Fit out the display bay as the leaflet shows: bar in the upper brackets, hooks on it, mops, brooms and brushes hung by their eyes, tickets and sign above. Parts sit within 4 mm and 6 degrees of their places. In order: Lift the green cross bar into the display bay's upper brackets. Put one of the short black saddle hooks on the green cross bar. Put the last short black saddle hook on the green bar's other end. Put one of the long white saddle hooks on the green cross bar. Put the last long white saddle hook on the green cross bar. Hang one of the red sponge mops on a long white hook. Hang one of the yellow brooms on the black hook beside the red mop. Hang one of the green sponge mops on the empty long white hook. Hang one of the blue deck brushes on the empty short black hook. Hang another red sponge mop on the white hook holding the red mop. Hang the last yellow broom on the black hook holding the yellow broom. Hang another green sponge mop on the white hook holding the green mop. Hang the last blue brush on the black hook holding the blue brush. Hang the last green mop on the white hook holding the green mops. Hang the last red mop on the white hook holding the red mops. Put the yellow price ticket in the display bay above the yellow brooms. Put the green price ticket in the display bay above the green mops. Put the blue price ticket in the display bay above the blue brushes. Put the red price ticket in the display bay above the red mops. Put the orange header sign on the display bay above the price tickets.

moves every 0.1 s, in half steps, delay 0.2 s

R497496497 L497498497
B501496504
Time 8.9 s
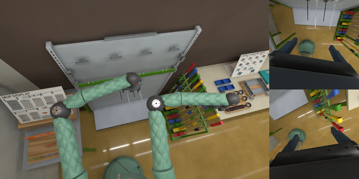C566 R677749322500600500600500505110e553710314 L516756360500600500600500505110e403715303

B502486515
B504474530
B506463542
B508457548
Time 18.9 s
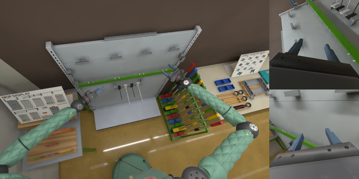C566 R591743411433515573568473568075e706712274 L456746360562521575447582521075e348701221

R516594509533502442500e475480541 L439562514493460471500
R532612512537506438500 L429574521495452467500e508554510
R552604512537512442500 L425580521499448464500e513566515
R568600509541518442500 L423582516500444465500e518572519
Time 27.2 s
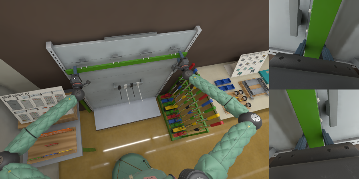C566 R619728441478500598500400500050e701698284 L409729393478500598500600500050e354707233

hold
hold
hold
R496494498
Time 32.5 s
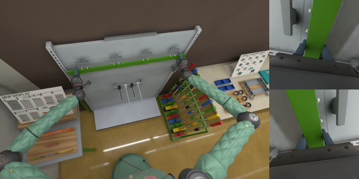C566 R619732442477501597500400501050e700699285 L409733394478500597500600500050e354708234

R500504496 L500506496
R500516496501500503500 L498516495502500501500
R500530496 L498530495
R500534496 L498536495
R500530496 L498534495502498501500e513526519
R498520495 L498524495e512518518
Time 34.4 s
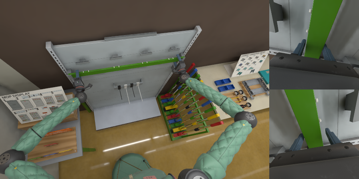C566 R619742441478499597500400499075e699703286 L409742393477499597500600501075e355714235

R501498483 L501500483
R506496461 L506500463
R515492428 L513496431e489498475
R516494402 L517492404e480496456
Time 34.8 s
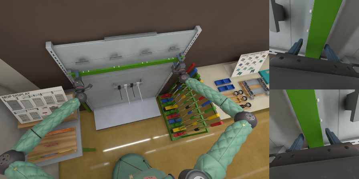C566 R619743440478500598500400500075e699703286 L410743392477499597500600501075e355714234

R501506395 L512488391e475494443
R479524401500498500500 L499490385e474498431
R447540423 L478486392e470492416
R422556443497498501500 L460486399e471488408
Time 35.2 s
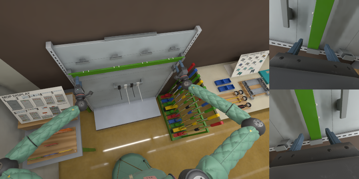C566 R621744423478500598501400500075e707701274 L413742375477499597500600501075e350713223

R408562456497496501500 L449484405e474482403
R408562456495496502500 L445480403501500498500
R407562454495494502500 L443478398498498495500
R409560453494494504500 L446484397496494489527
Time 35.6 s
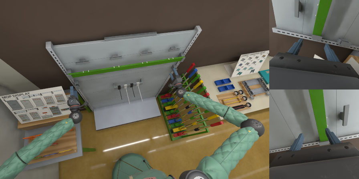C566 R605756409476501597501400501075e704705279 L404739351477499597500600501075e341709196

R410560455491494505500 L449494405496490480500
R410560457489492506500e450528557 L455506419494486473500
R408562461486492507500 L464516438492484470500
R404564464485494509500 L472522455489484466500
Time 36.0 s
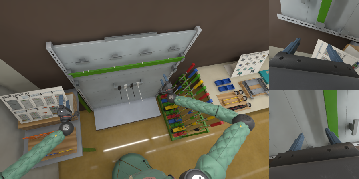C566 R586769400472506596504400507075e697712288 L393737331473505596510599498102e339705175

R407562469482498512500 L480524467491484467500
R405560468476500514480e432538559 L482524466491482465500
R403556472472504518500e426532563 L485526465490482465500
R407552478469508521500e422530561 L485524465489482466500
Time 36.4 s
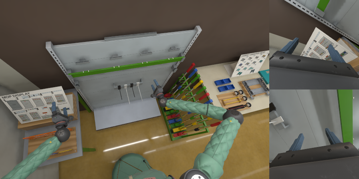C566 R566783394468515594511403519075e686719299 L387742322464519591534594494102e339704168

R417546485466512522500 L486524467491482467500
R429536492464514521500 L488524468491482467500
R438530496465516519500 L489526466489484466500
R445524501467518520500 L489524466489484466500
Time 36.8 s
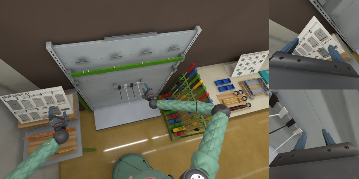C566 R547794390470531590528412539055e672725309 L383748315459535584557582493102e339702164

R451522502468518518500e437512538 L489524466491482467500
R453522503470520517500e438512536 L491524467491482467500
R452520505473522516500e434516534 L491524467489484466500
R451520502475522517500e434524530 L491524467489484466500
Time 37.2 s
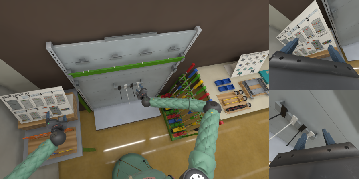C566 R535800391476548585545428553055e661728316 L380754309460551576575566496102e339701159

R453516503477524516500e433526527 L491522467491482467500
R453520503477526516500e432530524 L493522466491482467500
R454518506479526517500e430528523 L491522465489484466500
R454518504481526518500 L491524467489484466500
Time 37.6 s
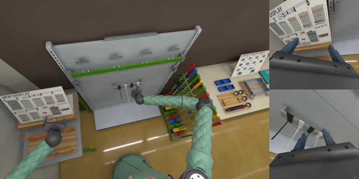C566 R526804392482558579560443556055e652731320 L378759303464564568588548501102e340700156

R451516502483526519500 L492524468491482465500
R453518503484526517500 L495522467491484467500
R450516504483528519500 L493522466491484467500
R450516504482526520500e434530510 L494520469490484469500
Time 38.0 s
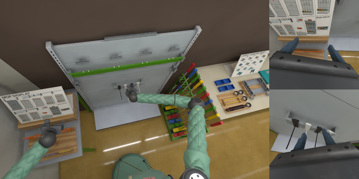C566 R514809394489568573579461548055e637739324 L375766296475578558597522511102e341698148

R451518502482526520500e435530508 L496514474492486474500
R450516504484524521500e437532504 L497508481496490480500
R451518502483522523500e440534502 L500504489497494488500
R453516503483522523500 L503502493
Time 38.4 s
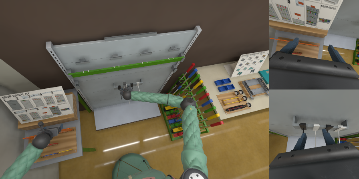C566 R503813395493576565591479535055e625745326 L374770290486585550598504520102e342697144

R460512502485518519500
R470508499489512515500
R486504498493506510500
R494498499
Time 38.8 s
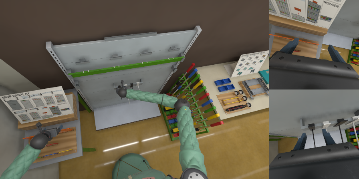C566 R493817396489581557597496523055e618751325 L373771289489586549598500522102e342697144

R500496500499500502500
hold
L501496498
hold
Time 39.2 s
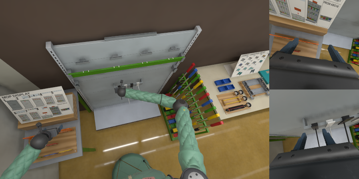C566 R491817396488582556598500521055e617751325 L373771289489586549598500522102e342697144

hold
hold
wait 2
R504498500 L506496501
R507498499 L508494501
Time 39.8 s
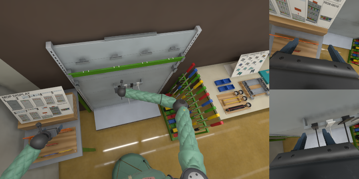C566 R491817396488582556598500522055e617751325 L373771289489586549598500522102e342697144

R507498499
hold
hold
R502506505
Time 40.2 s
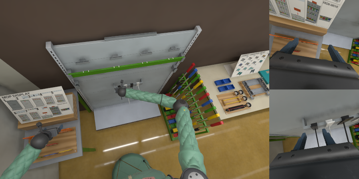C566 R492818396488582556598500522055e618751325 L374770289489586549598500522102e341697144

R501520513
R498536523
R498546530502500501500e463516499
R498542528
R502528521
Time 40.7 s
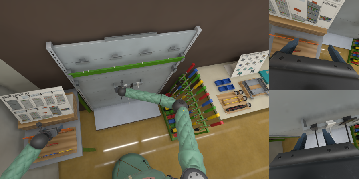C566 R491822399488582556598500522055e615753325 L374770289489586549598500522102e341697144

R500512509
R501504503
L503496497
hold
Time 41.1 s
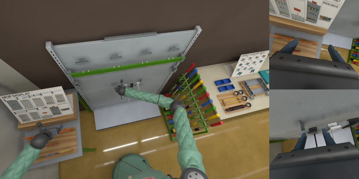C566 R491829404488582556598500522055e612755324 L374771290489586549598500522102e342697144

R503496499500500500460
R503496499500500500460
R503496499500500500460
R503496499502500501466
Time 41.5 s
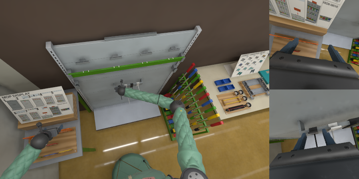C566 R491829404488582556598500522044e612755324 L374771289489586549598500522102e342697144

hold
hold
hold
hold
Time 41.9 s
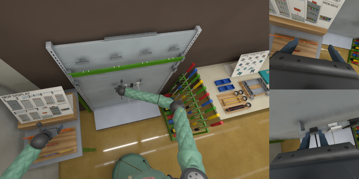C566 R491829404488581557598500522029e612755324 L374771289489586549598500522102e342697144

hold
R503480499
R503460499
R501432498e496472514
R499410493500500500500e496462518
R488402477e493464516
R479402460e486470516
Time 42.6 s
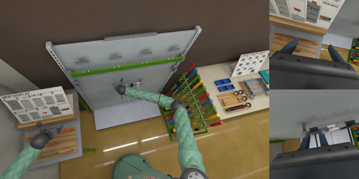C566 R491820404487581557598500522029e614750326 L374770290489586549598500522102e342697144

R465410451e474476515
R454410451e462474516
R441414456e444476517
R431416463e431476517
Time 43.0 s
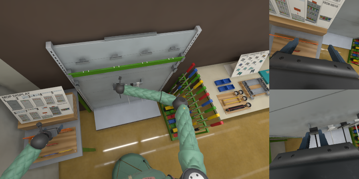C566 R485801396487581557598500522029e612744329 L374770289489586549598500522102e342697144

R424426468e418478516
R420426473e415474514
R419430475e410476510
R419428475e409476507
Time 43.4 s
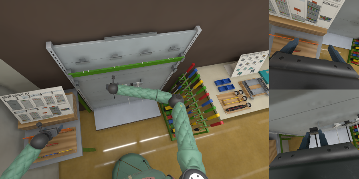C566 R470785389488582556598500522029e599738333 L374771289489586549598500522102e341697144

R417428474e404474505
R417426474e404468503
R423424476e405462501
R427420478e409462498
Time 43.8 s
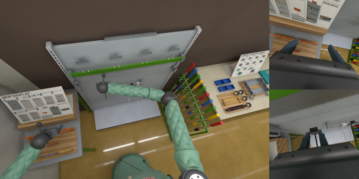C566 R454772385488582556598500522029e586733335 L374771289489586549598500522102e342697144

R434412481e414458496
R442404487e421454495
R453394492e429444497
R467392496
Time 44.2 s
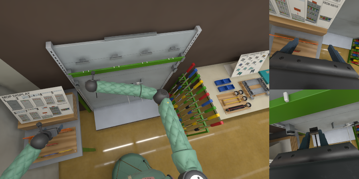C566 R436754381488582557598500522029e567722335 L374771289489586549598500522102e341697144

R481392503
R489398506
R495416506e467458496
R498440504e471468496
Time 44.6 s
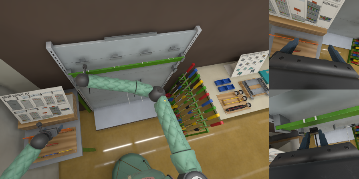C566 R429733381488582557598500522029e560711336 L374771289489586549598500522102e341697144

R502466501e480484495
R504482500e482490496
hold
R503494499
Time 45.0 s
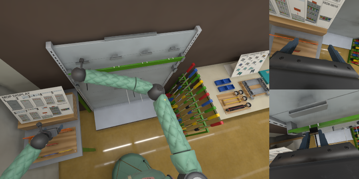C566 R428723382488582557598500522029e559706336 L374771289489586549598500522102e341697144

hold
hold
hold
R502496510
R501496522
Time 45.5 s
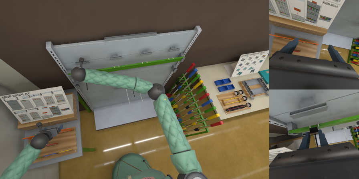C566 R428722383488581557598500522029e558705336 L374771289489586549598500522102e341697144

R497498531
R494500532
R497508521
R503516508
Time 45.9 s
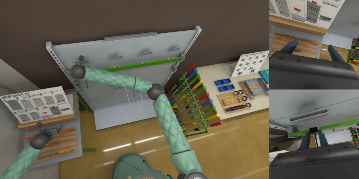C566 R427723388488582556598500522029e557705336 L374771289489586549598500522102e341697144

R504528500
R504534500
R504538500
R504534502e485520493
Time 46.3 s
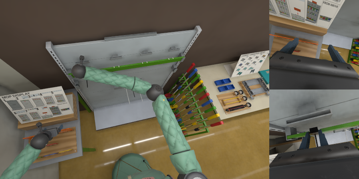C566 R427729390488582556598500522029e557709335 L374770289489586549598500522102e341697144

R502524501e485514493
R504510502e483508494
R504502502e485502495
hold
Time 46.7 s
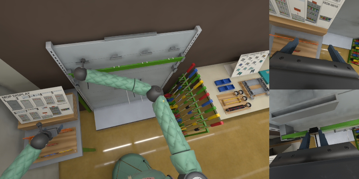C566 R427734390488582556598500522029e557711335 L374771289489586549598500522102e341697145

hold
hold
R504500502500500500526
hold
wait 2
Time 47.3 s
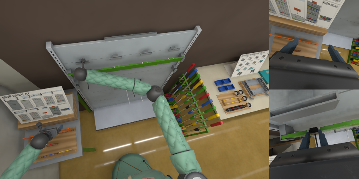C566 R427734390488582557598500522029e557711335 L374771289489586549598500522102e341697145

hold
hold
R505486489
R508474482
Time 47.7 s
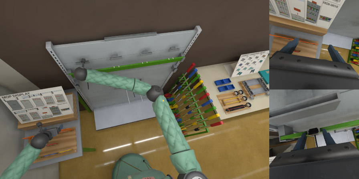C566 R427735391488582556598500522055e557711335 L374771290489586549598500522102e341697145

R512462473
R522454466
R540462465
R563486476
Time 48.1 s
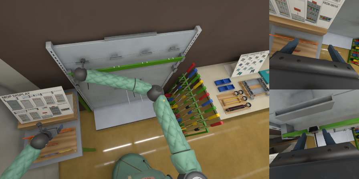C566 R428731387488581557598500522055e558710335 L374770289489586549598500522102e342697144

R586510484e565518512
R600524488e583524511
R607530491e591530508
R607540491e589540503
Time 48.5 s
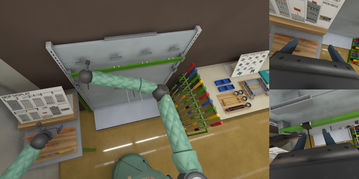C566 R439728382487581557598500522055e570711338 L374771289489586549598500522102e341697145

R601548495e584540498
R594558501e579542494
R589568507e577542491
R583574511e571540488
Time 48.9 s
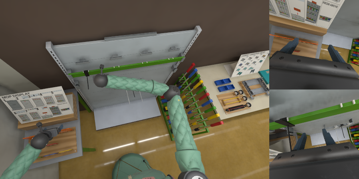C566 R463737380487581557598500522055e596719338 L374770289489586549598500522102e342697144

R580580512e568542485
R578580513e565544481
R578580513e566542479
R578580513e563540478
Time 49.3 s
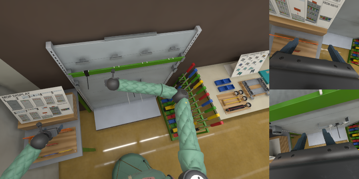C566 R480754382488581557598500522055e613728334 L374771289489586549598500522102e341697144

R578580513e561536477
R576578512e557534475
R575580514e556534473
R574580516e552530473
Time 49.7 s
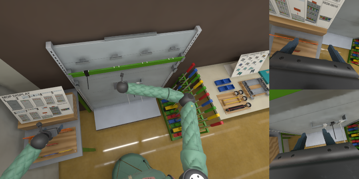C566 R496771385488581557598500522055e629735329 L374770289489586549598500522102e342697144

R574584520e547530473
R568582524e540530474
R560582532e530528478
R560588538e522528479
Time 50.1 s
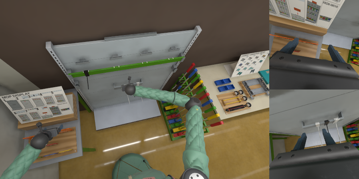C566 R509787388488582557598500522055e638739324 L374771289489586549598500522102e341697144

R551584543e511526485
R543582546e500524489
R533570543
R523548532
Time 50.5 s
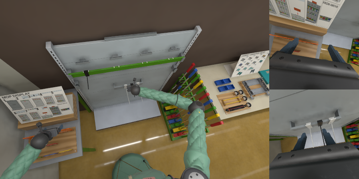C566 R521805396488582556598500522055e645744319 L374770289489586549598500522102e342697144

R515530520
R508512510
R503502503
hold
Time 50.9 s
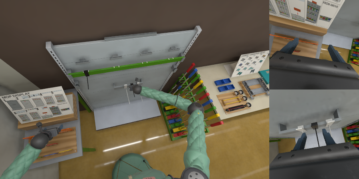C566 R526817403488582556598500522055e645748317 L374771290489586549598500522102e342697144

hold
hold
R502508505
R501520513
R496536523
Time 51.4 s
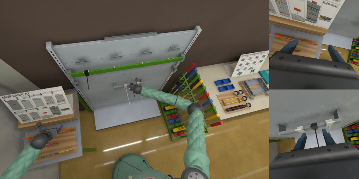C566 R526818404488582557598500522055e644748317 L374771289489586549598500522102e342697144

R495542531
R494538528
R498526519502500501500e471510507
R500514509
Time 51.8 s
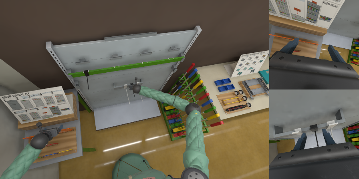C566 R525825408488582556598500522055e640751318 L374771289489586549598500522102e342697144

R501504503
hold
hold
R503498499500500500460
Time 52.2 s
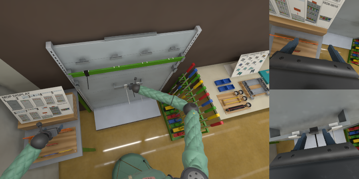C566 R525829411487581557598500522055e638752318 L374771289489586549598500522102e342697144

R503498499500500500460
R503496499500500500460
R503496499500500500470
hold
